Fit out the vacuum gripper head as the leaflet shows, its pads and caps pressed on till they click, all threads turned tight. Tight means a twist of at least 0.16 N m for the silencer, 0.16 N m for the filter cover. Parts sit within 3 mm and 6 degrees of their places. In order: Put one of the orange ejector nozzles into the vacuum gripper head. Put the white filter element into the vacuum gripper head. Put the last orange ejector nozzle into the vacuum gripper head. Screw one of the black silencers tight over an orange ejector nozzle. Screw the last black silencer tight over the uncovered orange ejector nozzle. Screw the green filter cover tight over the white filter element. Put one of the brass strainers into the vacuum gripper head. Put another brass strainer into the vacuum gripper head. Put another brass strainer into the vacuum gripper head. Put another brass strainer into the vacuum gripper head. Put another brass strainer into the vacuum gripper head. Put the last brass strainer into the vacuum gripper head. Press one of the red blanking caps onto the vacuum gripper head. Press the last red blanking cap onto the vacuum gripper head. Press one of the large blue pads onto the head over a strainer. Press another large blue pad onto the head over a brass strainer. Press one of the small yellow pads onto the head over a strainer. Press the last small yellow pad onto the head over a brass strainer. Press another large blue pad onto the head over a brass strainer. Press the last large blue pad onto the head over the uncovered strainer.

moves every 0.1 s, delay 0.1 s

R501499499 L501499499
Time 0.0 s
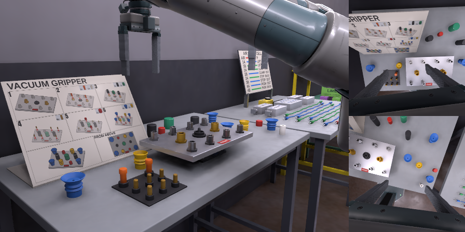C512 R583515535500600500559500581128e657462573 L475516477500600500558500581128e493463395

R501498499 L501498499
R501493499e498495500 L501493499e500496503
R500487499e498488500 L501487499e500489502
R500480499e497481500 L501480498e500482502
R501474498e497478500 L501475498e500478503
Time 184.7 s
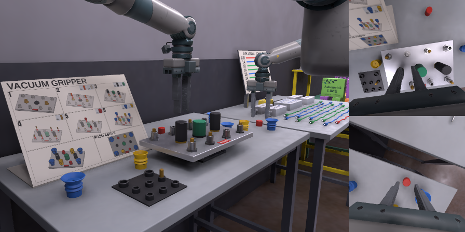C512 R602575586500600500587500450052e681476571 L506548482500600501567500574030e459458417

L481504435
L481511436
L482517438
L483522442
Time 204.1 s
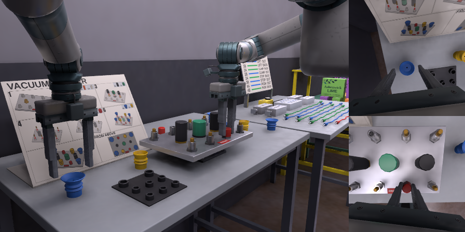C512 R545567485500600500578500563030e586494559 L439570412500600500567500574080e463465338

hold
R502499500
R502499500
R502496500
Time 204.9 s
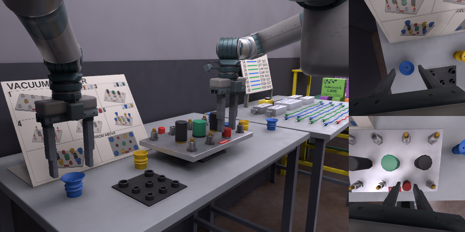C512 R545563485500600500578500563045e585492559 L439570412500600500567500574080e463465338

R490473511
R482470519
R476471526500500500507
R470475533
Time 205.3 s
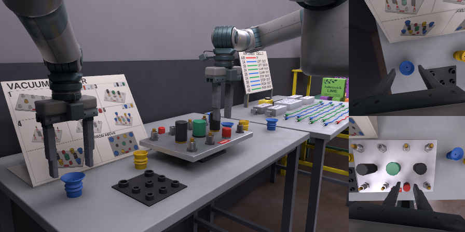C512 R540553489500600500578500563045e585485561 L439570412500600500567500574080e463465338

R466481538
R462489543
R460496547
R460503549
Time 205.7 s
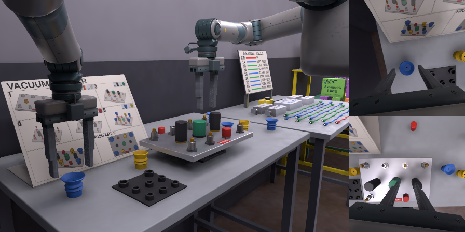C512 R527547503501600500578500563052e586478563 L439570412500600500567500574080e463465338

R460509550
R460514550
R461518549
R462522549
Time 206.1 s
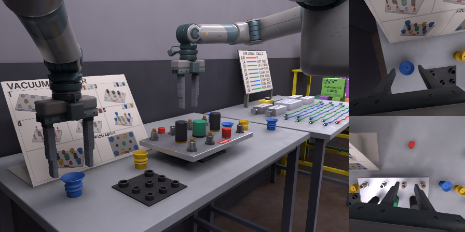C512 R512551520501600500578500563052e586477563 L439570412500600500567500574080e463465338

R463524548
R465526547
R467528545
R471529541
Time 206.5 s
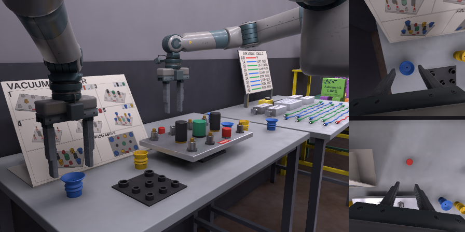C512 R498559537501600499578500563052e581480559 L439570412500600500567500574080e464465338

R475529536
R480526529501500501500
R486524521
R492520512
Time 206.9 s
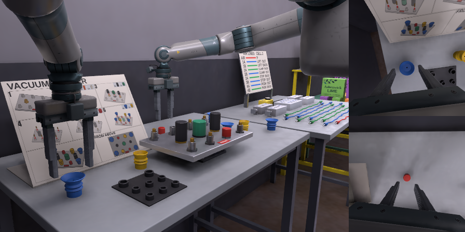C512 R489568549501600499578500563052e573485552 L439570412500600500567500574080e464465338

R497516505
R500509501
R501504499
hold
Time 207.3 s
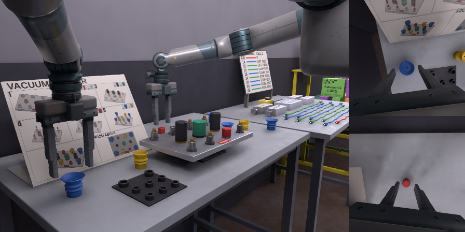C512 R487575552500600500578500563052e570488549 L439570412500600500567500574080e464465338

hold
hold
R501505500
R500510500
R499515500
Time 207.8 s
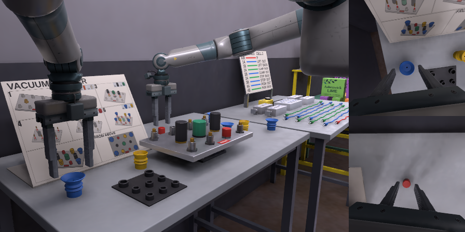C512 R487575552500600500578500563052e570489548 L439570412500600500567500574080e464465338

R499516500
R501515500
R502512499
R502507499
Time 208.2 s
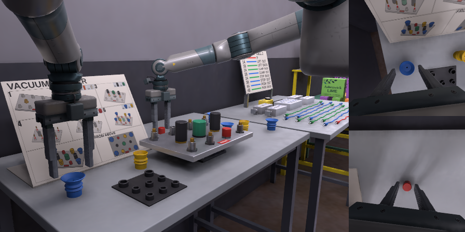C512 R486582552500600500578500563052e569492546 L439570412500600500567500574080e464465338

hold
R501500500
hold
R502499500500500500468
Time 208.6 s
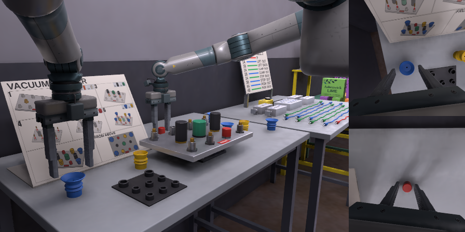C512 R486583552500600500578500563052e568493545 L439570412500600500567500574080e464465338

hold
hold
hold
hold
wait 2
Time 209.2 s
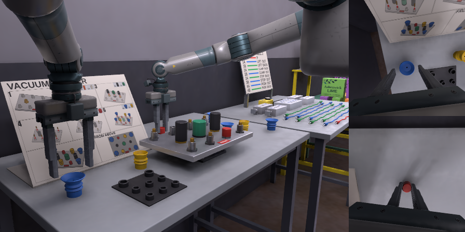C512 R486583552500600500578499563029e568493545 L439570412500600500567500574080e464465338

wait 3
R501494500
R502488498
R504482490
R507479478
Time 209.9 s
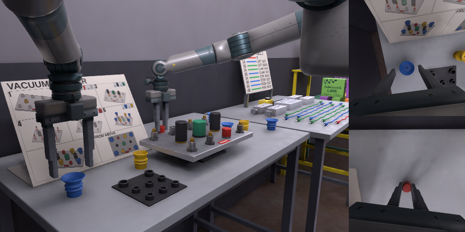C512 R486581552500600500578500563029e569492545 L439570412500600500567500574080e464465338

R509476466
R511473457
R512471448
R514471444
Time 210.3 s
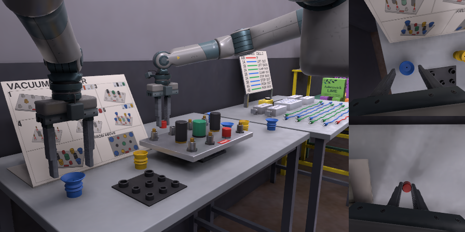C512 R489573539500600501578500563029e572488550 L440570412500600500567500574080e464465338

R515472441
R515473440
R514475439
R514477440
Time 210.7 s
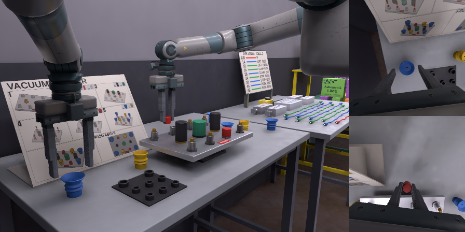C512 R494563519500600501578500563029e572484552 L439570412500600500567500574080e464465338

R513480445
R512483451
R510489460
R508494470
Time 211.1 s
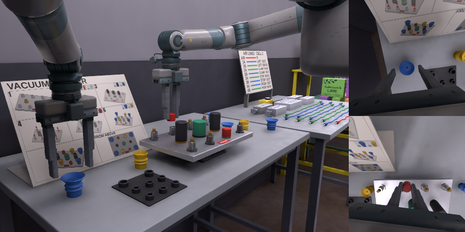C512 R498556500500600501578500563029e568482549 L439570412500600500567500574080e463465338

R505502483
R503508492
R502509498
R501507500
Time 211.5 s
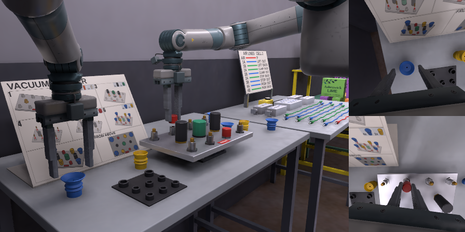C512 R499558494501600500578499563029e566482546 L439570412500600500567500574080e463465338

hold
hold
hold
R502500500
R502501500
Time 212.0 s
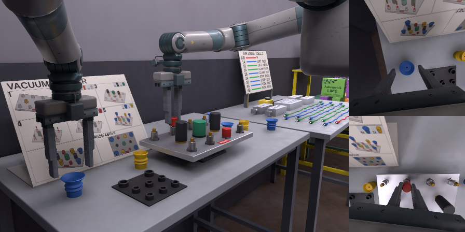C512 R499559494501600500578500563029e566484546 L439570412500600500567500574080e463465338

R502503500
R501503500
R501505500
R501505500
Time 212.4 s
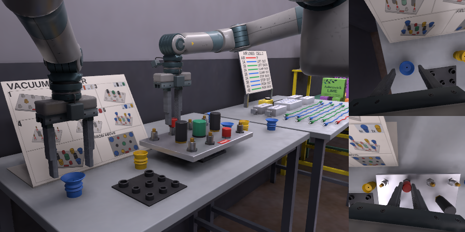C512 R499560494501600500578500563029e566484546 L439570412500600500567500574080e463465338

R502504500
hold
hold
hold
R501504500
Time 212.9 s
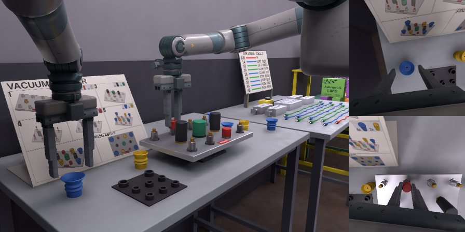C512 R499562494500600500578500563029e566485546 L439570412500600500567500574080e463465338

R501510500
R501514500
R501515500
R501513500500499501500
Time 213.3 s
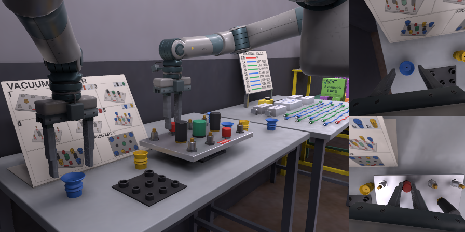C512 R499565494501600500578499563029e566487545 L439570412500600500567500574080e463465338

R502511500
R502511500
hold
hold
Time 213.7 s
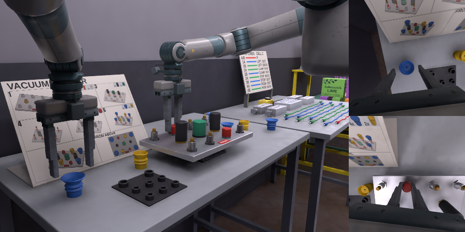C512 R499567494499600500577500563029e566488545 L440570412500600500567500574080e463465339

hold
hold
R502505500
R502500500
R502498500
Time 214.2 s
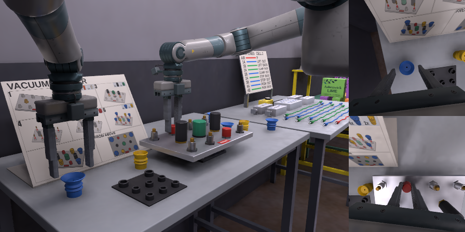C512 R499567494500600500577500564029e566488545 L440570412500600500567500574080e463465339

R502496500
hold
hold
L502505500
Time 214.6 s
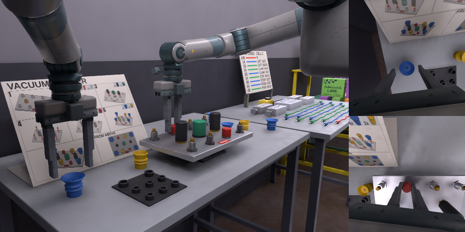C512 R499567494500600500577500564029e567488545 L439570412500600500567500574080e463465338

L501512500
L501518500
L501520500e495504512
L502518501500500500500e495506513
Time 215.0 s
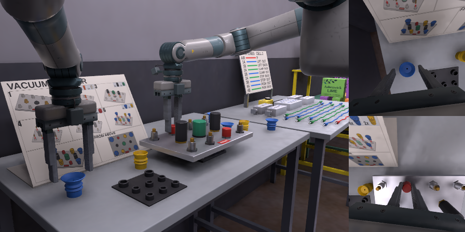C512 R499567494500600500577500563029e567488545 L439573412500600500567500574080e463467340

L502514501e496503510
L502508500e498505506
L502504499e498504506
hold
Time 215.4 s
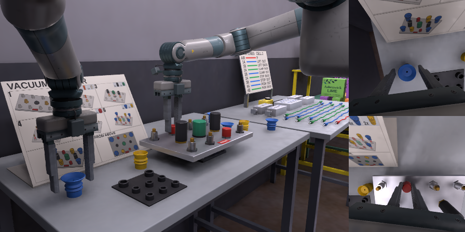C512 R499567494500600500577500563029e567488545 L439580412500600500567500574080e462468342

hold
hold
R502496500500500500516 L502498500500500500467
hold
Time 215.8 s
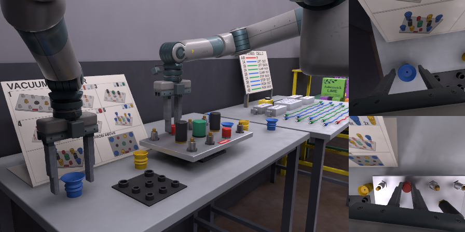C512 R499567494500600500577500563029e567488545 L439580412500600500567500574080e462468342

hold
L501499500
hold
hold
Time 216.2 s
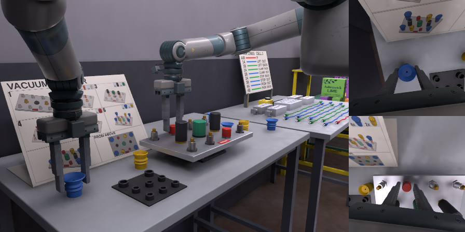C512 R499566494500600500577500563045e567487545 L439580412500600500567500574055e462468342

hold
hold
R502495499 L502494500
R502490499 L502489501
R501484500 L507482508
